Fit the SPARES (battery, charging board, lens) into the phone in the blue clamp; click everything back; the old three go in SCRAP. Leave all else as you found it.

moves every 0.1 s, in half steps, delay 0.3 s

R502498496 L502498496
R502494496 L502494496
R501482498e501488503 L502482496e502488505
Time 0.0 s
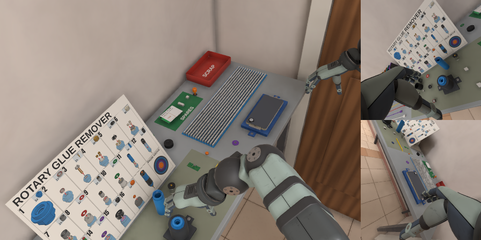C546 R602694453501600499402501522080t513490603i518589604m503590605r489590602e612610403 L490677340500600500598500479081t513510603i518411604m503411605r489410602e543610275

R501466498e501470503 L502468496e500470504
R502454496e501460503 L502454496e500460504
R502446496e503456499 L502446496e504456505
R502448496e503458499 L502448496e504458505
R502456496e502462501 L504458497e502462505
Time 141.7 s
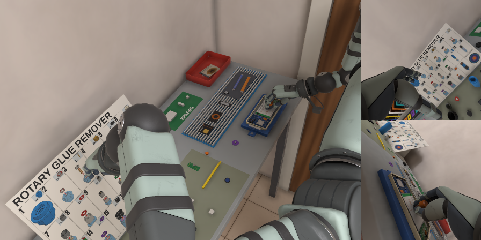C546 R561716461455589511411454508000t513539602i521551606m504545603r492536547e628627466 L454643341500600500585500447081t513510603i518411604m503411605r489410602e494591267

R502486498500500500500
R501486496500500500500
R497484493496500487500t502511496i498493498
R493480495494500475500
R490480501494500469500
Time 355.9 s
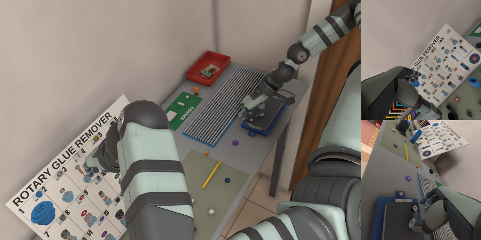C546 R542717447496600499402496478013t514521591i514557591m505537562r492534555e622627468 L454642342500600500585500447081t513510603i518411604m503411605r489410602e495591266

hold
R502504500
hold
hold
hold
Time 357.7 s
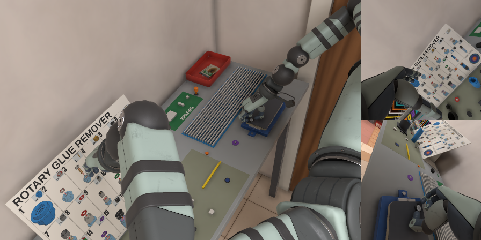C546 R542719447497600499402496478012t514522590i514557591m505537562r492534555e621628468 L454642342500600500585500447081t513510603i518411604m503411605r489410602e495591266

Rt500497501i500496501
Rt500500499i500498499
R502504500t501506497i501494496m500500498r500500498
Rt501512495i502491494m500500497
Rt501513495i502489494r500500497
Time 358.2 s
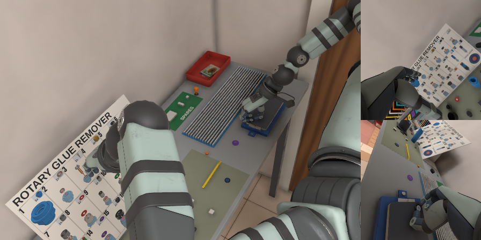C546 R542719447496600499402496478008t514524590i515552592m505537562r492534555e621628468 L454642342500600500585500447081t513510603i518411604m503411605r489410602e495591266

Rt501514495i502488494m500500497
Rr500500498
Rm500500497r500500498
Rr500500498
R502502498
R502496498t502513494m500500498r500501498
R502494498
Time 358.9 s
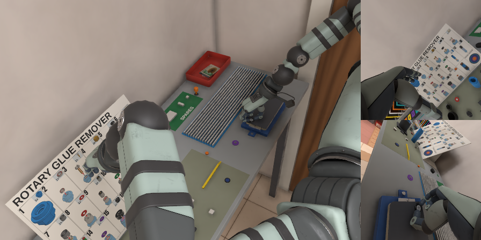C546 R542719447496600499402496478007t514525590i515552591m505537557r492534551e621628468 L454642342500600500585500447081t513510603i518411604m503411605r489410602e495591266

R500494500
R500492498i503487492m500500498r500501498
Ri503487493m500501498
R502492498t502513493i503486492
Rt502514493r500501499
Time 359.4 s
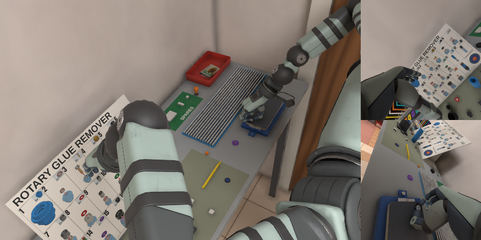C546 R542719447497600499403497478005t515526590i515551592m505537555r492535549e622628468 L454642342500600500585500447081t513510603i518411604m503411605r489410602e495591266

hold
hold
hold
hold
hold
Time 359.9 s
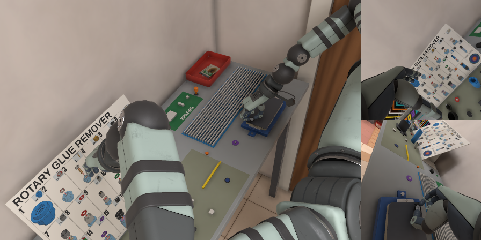C546 R542718447496600499402496478006t514526591i515551592m505538553r491536547e622627468 L454642342500600500585500447081t513510603i518411604m503411605r489410602e495591266

Rt502513493i502488494
R500498500t502511494i502490495
R500494500t502509495i502492496
R500490498t501508496i501493496
R502484498t500507497i501493497
R502480498t500506497i501494497
Rt500505497
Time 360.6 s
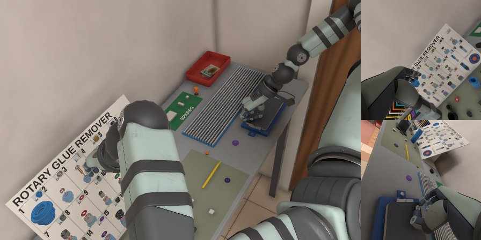C546 R542718447497600499402496478006t515526591i515551592m505538553r491536547e622627468 L454642342500600500585500447081t513510603i518411604m503411605r489410602e495591266

R502496498i501495497
hold
Rt500505498i501495498
R500496500
R497484504500510500500i501496498r500500501
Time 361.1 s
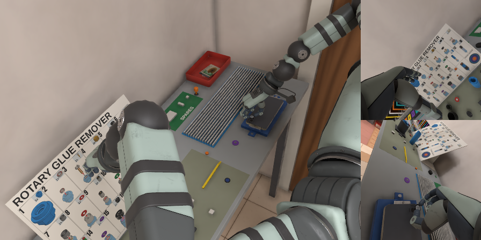C546 R542714447496600499402496478006t515526591i515551592m505538553r491536547e624626468 L454642342500600500585500447081t513510603i518411604m503411605r489410602e495591266

R494474511500522500500m500500501
R484470530500526498500r500499501
R471470548500526498500
R460474567500526500500
R452480582500526500500
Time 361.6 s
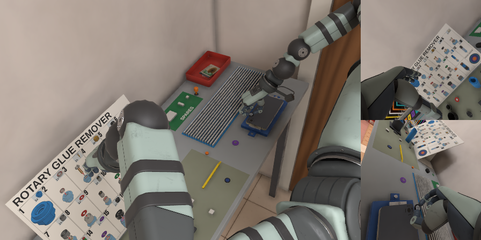C546 R541712448497600499401497486006t515526590i515551592m505538553r491536547e625626468 L454642342500600500585500447081t513510603i518411604m503411605r489410602e495591266

R449484588500526500500
R449484588500526500500
R451484586500524500500
R452482584500524498500e443496504
R451482586500526498500e439500501
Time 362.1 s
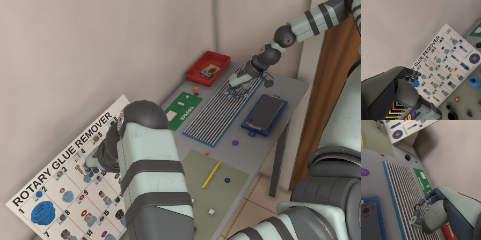C546 R530706467498600500401498511006t515526590i515551592m505538554r491536548e617622469 L454642342500600500585500447081t513510603i518411604m503411605r489410602e495591266

R449484586500526500500
R449486586502526500500
R451486586502526498500
R451484588500526498500
R454484584500524500500
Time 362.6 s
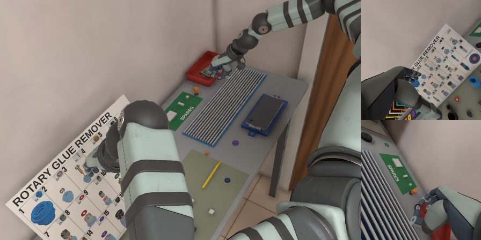C546 R515702492499600499406499534006t515526590i515551592m505538554r491536548e601621470 L454642342500600500585500447081t513510603i518411604m503411605r489410602e495591266

R464486566502516500500
R480492542
R493494521
R501496506
hold
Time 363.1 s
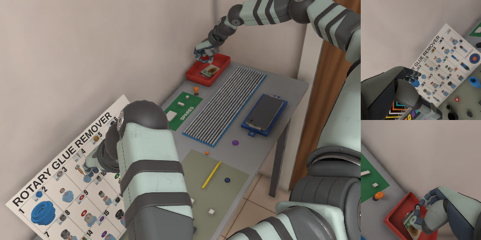C546 R502699514500600499415501553006t515526590i515551592m505538554r491536548e577624465 L454642342500600500585500447081t513510603i518411604m503411605r489410602e495591266

hold
hold
hold
R502502498 L502504498
R503516496e494524497 L502516498e497516504
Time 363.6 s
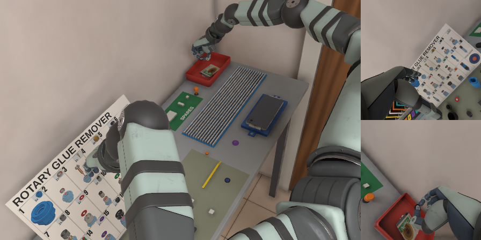C546 R500698517500600500416500554006t515526590i515551592m505538554r491536548e573625463 L454642342500600500585500447081t513510603i518411604m503411605r489410602e495591266

R505532497e494542497 L502532498e497534504
R504542499e494548497 L502542498e497542504
R502538498e492542497 L502540500e499538504
R501528496e494536497 L502530498e499534504
R502512498 L502514498e499520504
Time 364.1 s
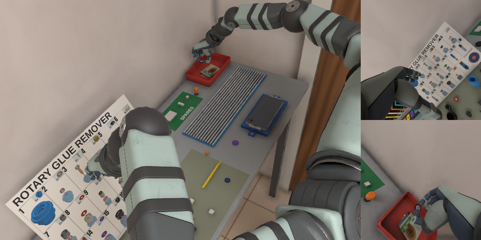C546 R500702517500600500416500554006t515526590i515551592m505538554r491536548e573630463 L454646342500600500585500447081t513510603i518411604m503411605r489410602e494595266

hold
R505498497
hold
L502500498
hold
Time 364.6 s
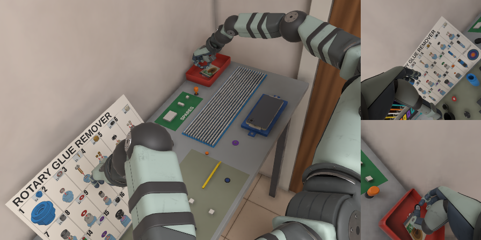C546 R500709517500600500416500554006t515526590i515551592m505538554r491536548e574637463 L454653342500600500585500447081t513510603i518411604m503411605r489410602e495602266

R503508496
R503520496
R504536499
R504546499
R505546497
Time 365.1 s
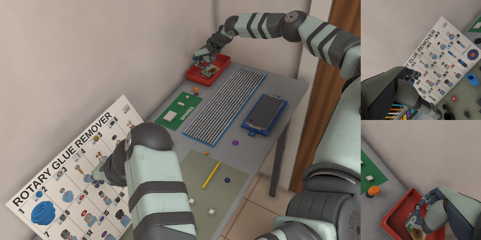C546 R500710517500600500416500554006t515526590i515551592m505538554r491536548e574637463 L454653342500600500585500447081t513510603i518411604m503411605r489410602e495602266

R503538496
R502526498
R505516497
R505510497
R505508497
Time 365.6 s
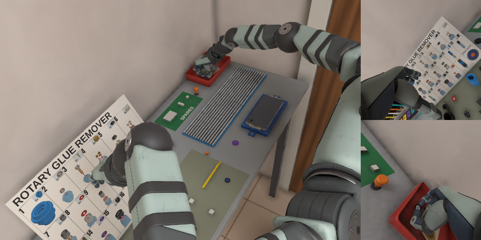C546 R501721517500600500416500554006t515526590i515551592m505538554r491536548e570645460 L454653342500600500585500447081t513510603i518411604m503411605r489410602e495602266

R503504496
R503502496t501504499
hold
hold
R503500496t501502499i500498499
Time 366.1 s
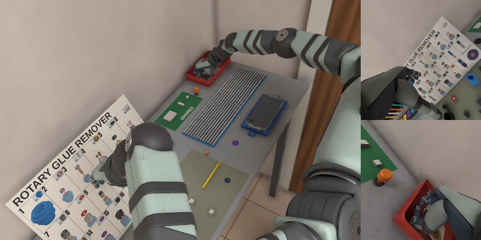C546 R501724517500600500416500554006t515525591i515551592m505538554r491536548e569648459 L454653342500600500585500447081t513510603i518411604m503411605r489410602e495602266

R505498497t500501500i500499500
Rt500499500i500501500
R502494498
R502490498t500498500i500502500
R503482496t499497500i499504500m500499502r500499502
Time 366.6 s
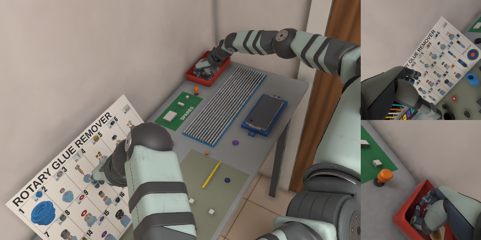C546 R501724517500600500416500554006t515525591i515551592m505538554r491536548e569648459 L454653342500600500585500447081t513510603i518411604m503411605r489410602e495602266

R505468497t499496500i499506500m500499504r500499504
R505456497m500499506r500499505
R502446498m500500505r500499505
R503444496498500500500m500500504
R503462496m500500503r500500502
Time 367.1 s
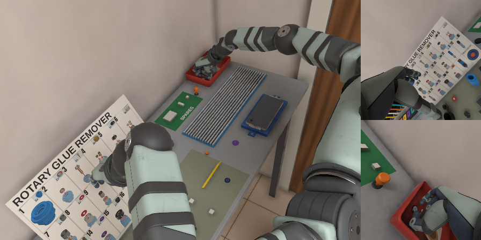C546 R500720517500600500416500554011t514522591i515555592m505537556r492535550e570645460 L454653342500600500585500447081t513510603i518411604m503411605r489410602e495602266

Rr500500501
Rr500500501
hold
R502498498 L502498498
R502488498e496496497 L502488498e497488504
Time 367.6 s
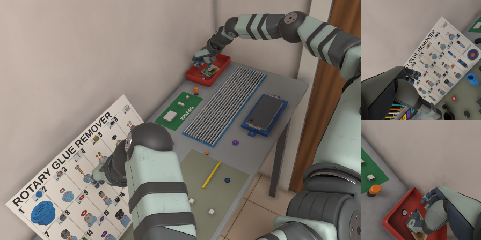C546 R501710517500600499416500554014t514521591i514558592m505537562r492534555e573637463 L454653342500600500585500447081t513510603i518411604m503411605r489410602e495602266

R505472497e496480497 L502472498e497472504
R505458497e496464497 L502458498e497460504
R505454497e494460497 L504456499e497458504
R502460498e492466497 L502462498e497460504
R502476498e491480495 L502478498e497472504
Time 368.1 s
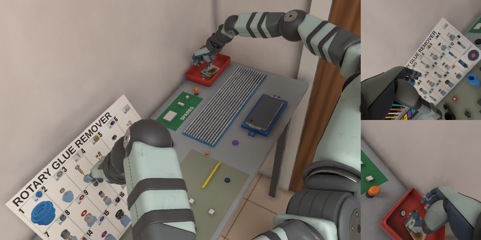C546 R501708517500600499416500554014t514521591i514558592m505537562r492534555e573635463 L454650342500600500585500447081t513510603i518411604m503411605r489410602e495599266

hold
hold
hold
L502496498
hold
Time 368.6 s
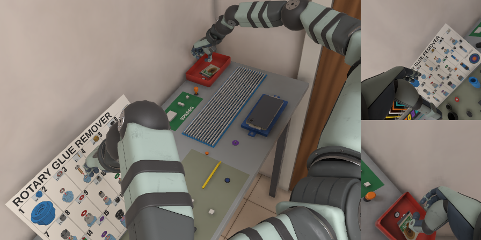C546 R501700517500600499416501554014t514521591i514558592m505537562r492534555e573627463 L454642342500600500585500447081t513510603i518411604m503411605r489410602e495591266

R503498490500498500500t500501500
R505500477
R508500459500498500500
R511502437500496500500
R512502419500496502500
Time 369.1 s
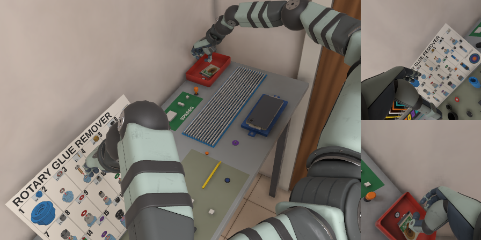C546 R501700516500600499415501553014t514521591i514558592m505537562r492534555e574627463 L454642342500600500585500447081t513510603i518411604m503411605r489410602e495591266

R514506403500496502500
R515506393500496500500
R514508387500496500500
R514508389500496500500e515502506
R516508389e508504499
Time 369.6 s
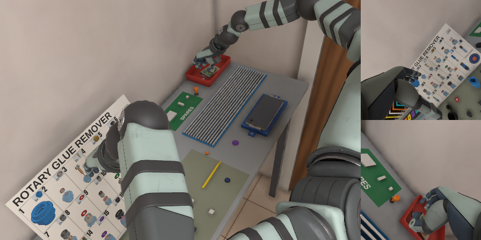C546 R503701498500600500414500551013t514521591i514558592m505537562r492534555e586622468 L454642342500600500585500447081t513510603i518411604m503411605r489410602e495591266

R516508389498496500500e498504502
R514508391e486506500
R514508391500496500500
R516508391500496500500
R516508391498496500500
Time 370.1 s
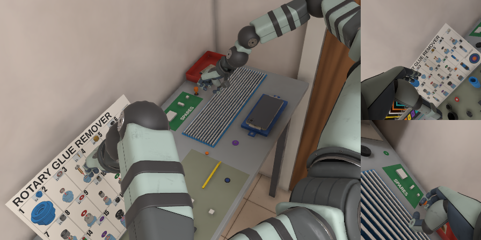C546 R508703468500600500412500548013t514521591i514558592m505537562r492534555e591622469 L454642342500600500585500447081t513510603i518411604m503411605r489410602e495591266

R516508391498496500500
R516508391500496500500e433512476
R516508389500496500500e421514462
R516508391500496500500e408512450
R514508389498496500500e398510435
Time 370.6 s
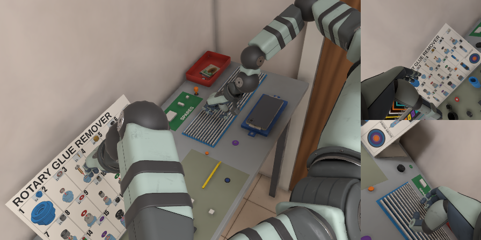C546 R512706439500600500411500545013t514521591i514558592m505537562r492534555e581623466 L454642342500600500585500447081t513510603i518411604m503411605r489410602e495591266

R514510387498496500500e386496409
R516512387e376480377
R517518399500498500500e394476367
R516528419500498500500e426488382
R512532445500496500500e456496413
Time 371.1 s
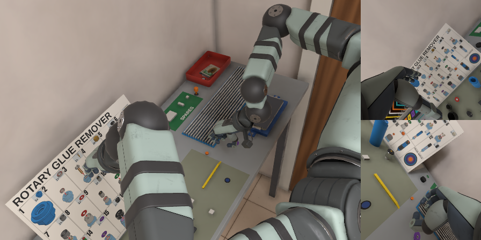C546 R516708409500600500409500541013t514521591i514558592m505537562r492534555e555625450 L454642342500600500585500447081t513510603i518411604m503411605r489410602e495591266

R509530469e476498442
R506524489498498500500e488496470
R503516496e495500489
R502508498e502506500
hold
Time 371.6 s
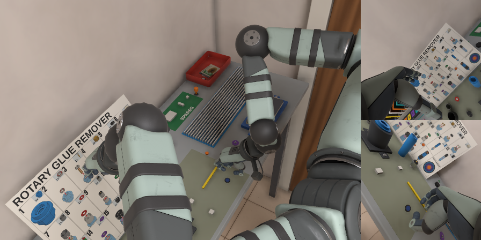C546 R519716391500600501408499538013t514521591i514558592m505537562r492534555e536622422 L454642342500600500585500447081t513510603i518411604m503411605r489410602e495591266

hold
hold
hold
hold
hold
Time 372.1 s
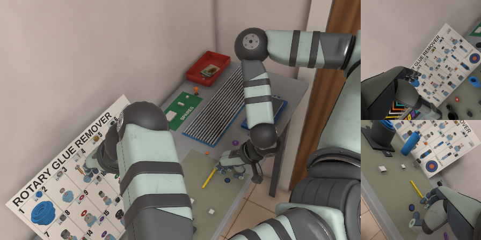C546 R518718390500600500407500538013t514521591i514558592m505537562r492534555e536622421 L454642342500600500585500447081t513510603i518411604m503411605r489410602e495591266

hold
R504498501
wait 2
R500512502
R497522504
R495524503
R496520501
R498514502
R500510500
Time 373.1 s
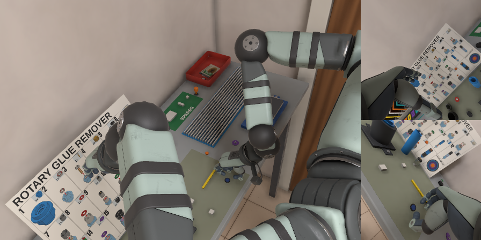C546 R518720391500600500407500538013t514521591i514558592m505537562r492534555e536624421 L454642342500600500585500447081t513510603i518411604m503411605r489410602e495591266

R502508500
R504508501
hold
R504504501
hold
